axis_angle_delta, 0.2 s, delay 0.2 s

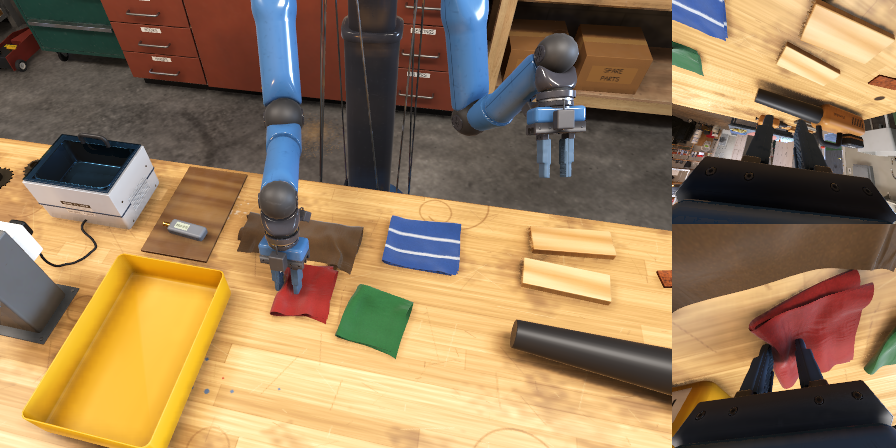R 658 -96 897, 26 3 -96, 10 99 6, 32. L 461 423 1115, 70 12 -71, -17 98 0, 30. Camera 1181 131 1799, -61 -13 -78, -16 99 -4

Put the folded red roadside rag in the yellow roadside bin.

right position: 0.0 0.4 -0.1; rotation: 0.98 -0.21 -0.01 1.4; gripper: 2.2
left position: 0.0 0.0 0.0
